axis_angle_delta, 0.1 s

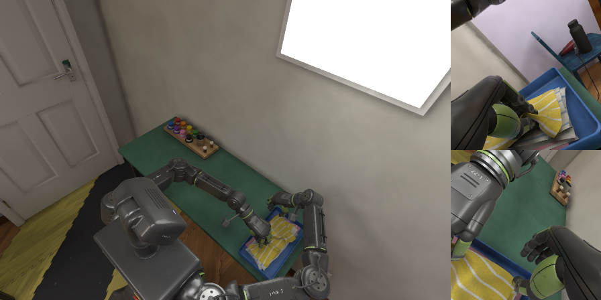R 543 -157 99, 0 1 -100, -1 100 1, 33, tips 15 23 124, 21 71 125, 4 71 125, -12 71 122, -28 74 109. L 399 -189 51, 1 -34 -94, -1 94 -34, 0, tips 14 -39 125, 25 -48 125, 4 -50 126, -13 -47 122, -28 -49 109. Base. Camera -64 -327 1076, 54 43 -72, 66 -75 5

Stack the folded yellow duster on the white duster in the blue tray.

right position: 0.0 0.0 0.2; rotation: 0.99 0.10 -0.05 0.7; gripper: 3.4; thumb: 0.0 -0.1 0.0; index: 0.0 0.1 0.0; middle: 0.0 -0.1 0.0; ring: 0.0 0.0 0.0; little: -0.1 -0.1 0.0
left position: 0.0 0.0 0.0; thumb: 0.3 -2.4 -0.9; index: -0.6 1.2 -0.5; middle: 0.1 0.6 -0.3; ring: 0.0 -0.1 0.0; little: 0.0 0.0 0.0
base: 0.0 0.0 0.0
